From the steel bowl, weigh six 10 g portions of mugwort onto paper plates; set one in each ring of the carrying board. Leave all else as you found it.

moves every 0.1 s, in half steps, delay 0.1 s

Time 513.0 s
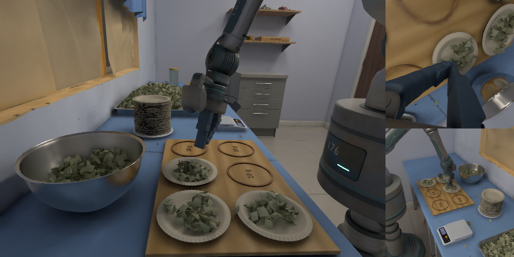C520 R507562397479594472443465426000e564417408

R458480528514524517500
R447474536518528519500
R447474537519528518500
R445474538521528516500
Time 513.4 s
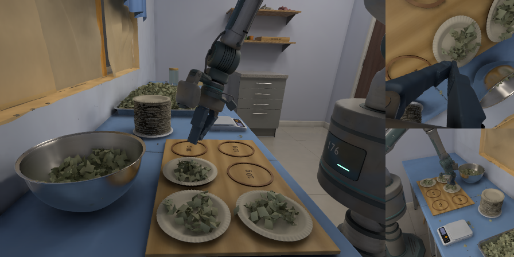C520 R500559402468593481437465431000e566416407

R448474539520528513500
R450472542520528511500
R452472541520528510500
R452472542519530508500
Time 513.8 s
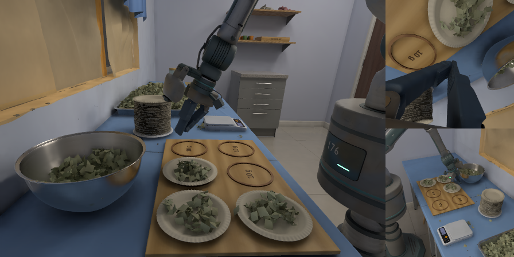C520 R489555409458591501428467439000e566415403

R453474542517530503500
R457474542515530501500
R458474542513532500500
R459474546511532500500
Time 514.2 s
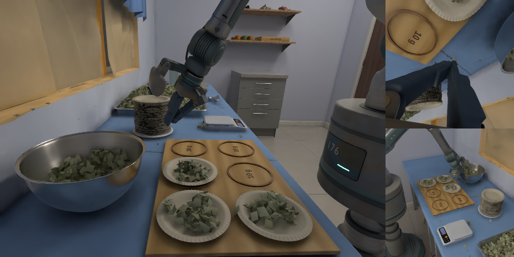C520 R479550418457588520418471452000e564417401

R458474544506534500500
R461476545502534499500
R461476544499534498500
R462476544494534497500
